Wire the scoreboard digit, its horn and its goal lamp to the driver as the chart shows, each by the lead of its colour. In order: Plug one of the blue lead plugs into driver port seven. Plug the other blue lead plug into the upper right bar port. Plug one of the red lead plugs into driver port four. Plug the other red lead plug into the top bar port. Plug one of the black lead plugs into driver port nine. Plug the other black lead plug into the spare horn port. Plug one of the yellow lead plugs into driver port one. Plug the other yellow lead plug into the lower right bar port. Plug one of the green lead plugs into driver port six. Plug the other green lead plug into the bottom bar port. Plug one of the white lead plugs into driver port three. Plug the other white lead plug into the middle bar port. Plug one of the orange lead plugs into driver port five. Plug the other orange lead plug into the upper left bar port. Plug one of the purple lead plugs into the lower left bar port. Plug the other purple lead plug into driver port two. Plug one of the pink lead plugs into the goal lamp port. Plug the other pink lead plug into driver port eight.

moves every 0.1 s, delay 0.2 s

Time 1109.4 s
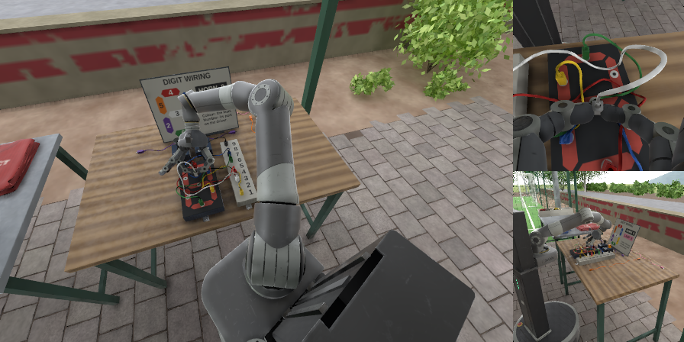C553 R439672368502570429400497494007t500482657i530623659m500513660r470626656e514587366 E459553

R500509497
R500505498
R502502498
R510500492
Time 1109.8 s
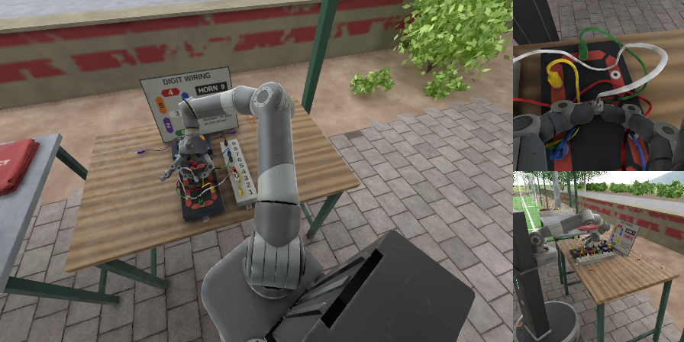C553 R439677366502570429400497494007t500482657i530623659m500513659r470626656e514589366 E459553

R517500484
R519500483
R515499487
R508499493
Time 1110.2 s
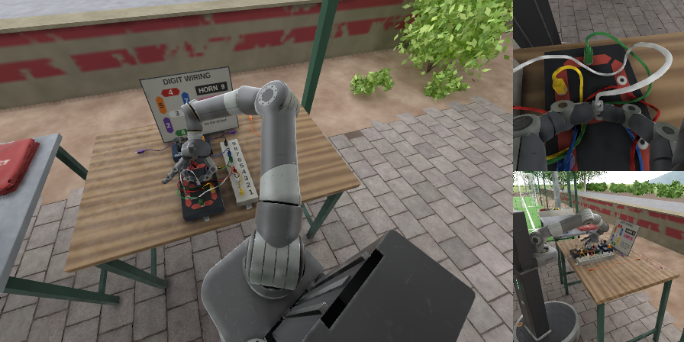C553 R444677361502570429400497494007t500482657i530623659m500513659r470626656e521585365 E459553

R501500499
R491501507
R484501513
R485500512
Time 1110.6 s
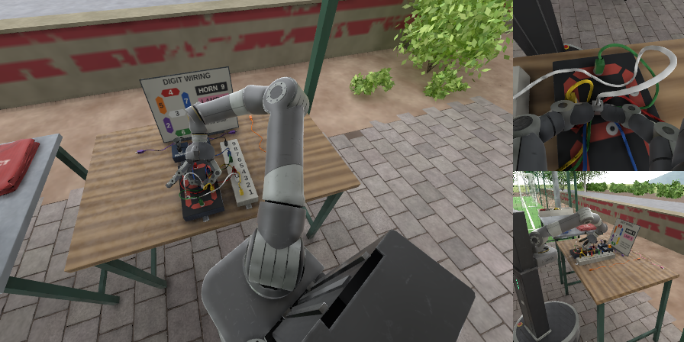C553 R446677359501570429400497495007t500482657i530623659m500513659r470626656e521585364 E460553

R490499509
R495499504
Re500504502
hold
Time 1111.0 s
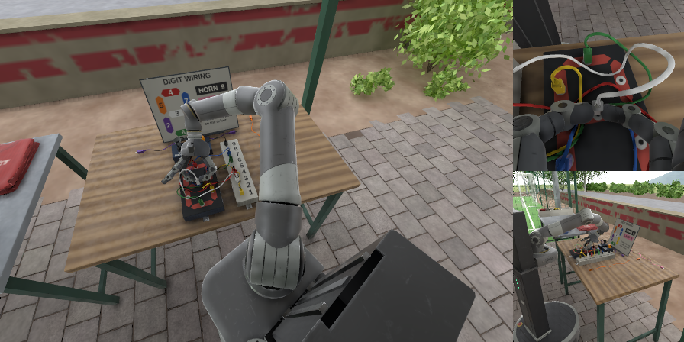C553 R441677364502570429400497494007t500482657i530623659m500513660r470626656e516587366 E459553

hold
hold
R500494500
R500488501
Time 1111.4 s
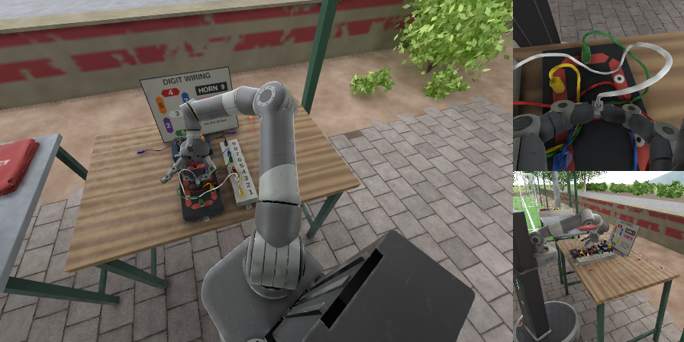C553 R441677364502570429400497494007t500482657i530623659m500513660r470626656e516588366 E459553

R500482500
R500479500
R500480500
R500482500499500500500
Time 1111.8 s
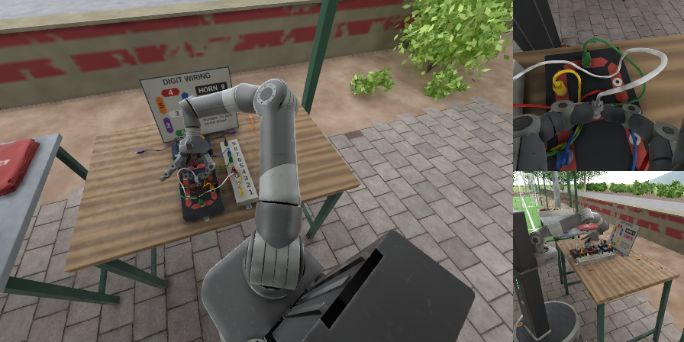C553 R441671364502570429400497494007t500482657i530623659m500513660r470626656e517584364 E459553

R500487500
R500492500
R500496500
hold
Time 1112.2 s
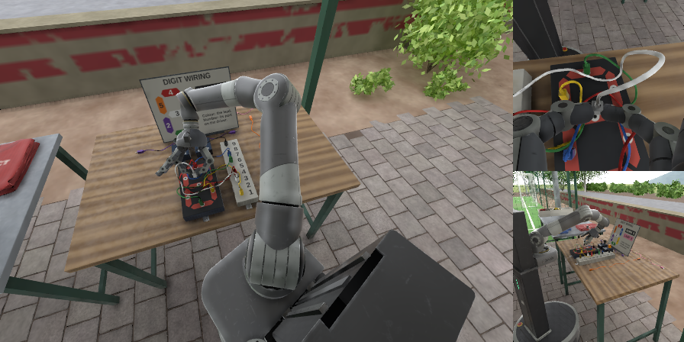C553 R441664364501570429400496495007t500482657i530623659m500513660r470626656e517580363 E459553

hold
hold
R502501495
R503503491
R502508492
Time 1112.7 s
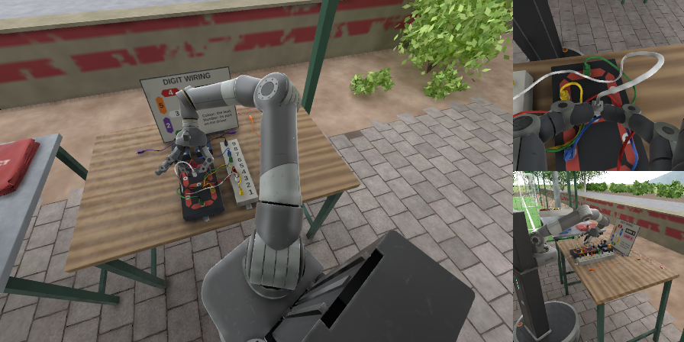C553 R441663364501570428400497495007t500482657i530623658m500513660r470626656e517580362 E459553

R501513495e504508503
R501517499
R500517502
R497515506
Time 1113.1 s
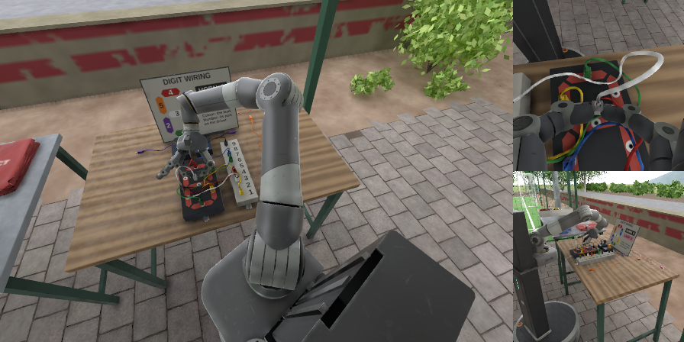C553 R442668361502570428400497494007t500482657i530623658m500513660r470626656e519582363 E460553

R496513510
R496512508
R498512503
R499507501
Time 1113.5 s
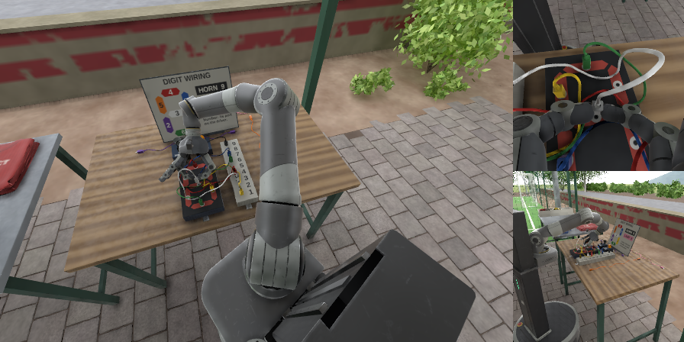C553 R441674364502570428400497494007t500482657i530623658m500513660r470626656e516587365 E459553

R502502500
R511500496
R521500491
R523499491
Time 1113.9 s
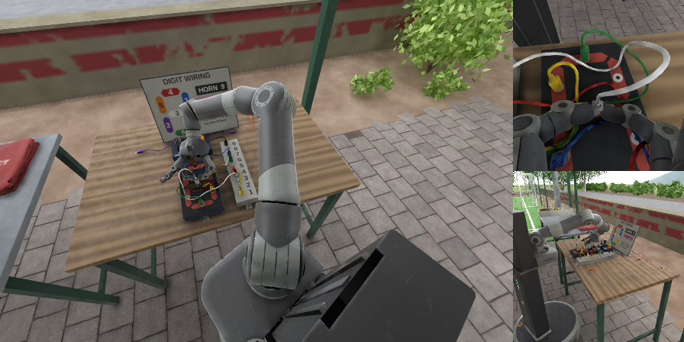C553 R441677364502570428400497494007t500482657i530623658m500513660r470626656e517587365 E459553

R520499493e519494496
R514500495
R510501496
hold
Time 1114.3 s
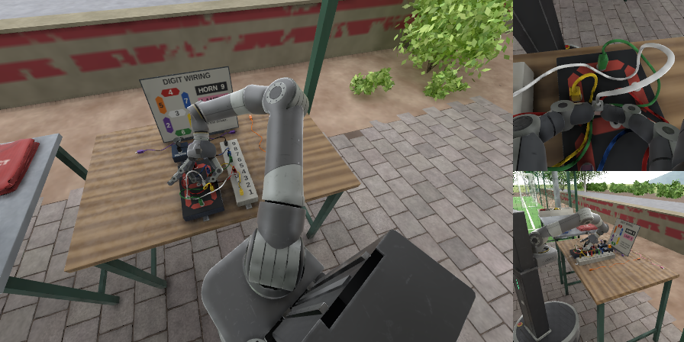C553 R450677361501570429400496495007t500482657i530623658m500513659r470626656e525584364 E460553

R499500500
R487499505
R476500509
R474500510
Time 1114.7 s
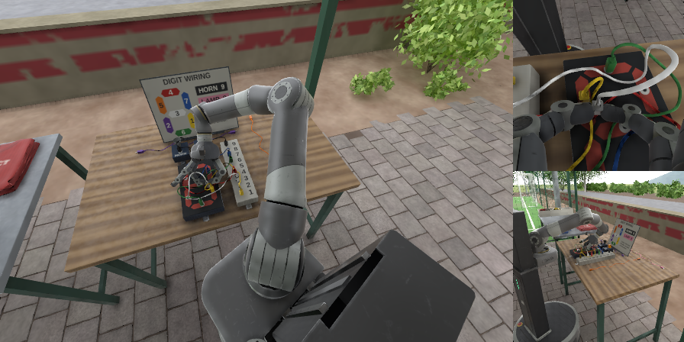C553 R451677360501570428400496495007t500482657i530623658m500513660r470626656e524585364 E460553

R479499507
R489499504
hold
hold
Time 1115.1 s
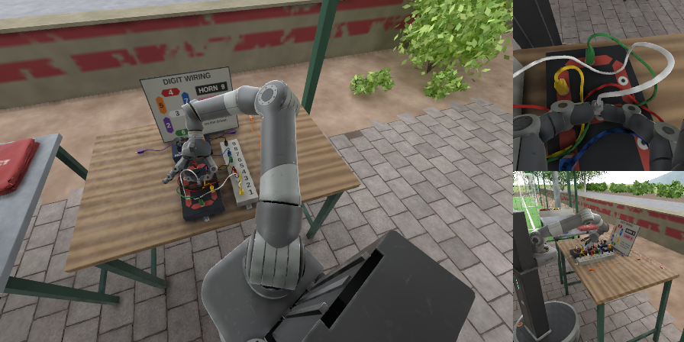C553 R441677364502570428400497494007t500482657i530623658m500513660r470626656e516587366 E459553

R500500500
hold
R500500500500499500500
R502500498500495500500
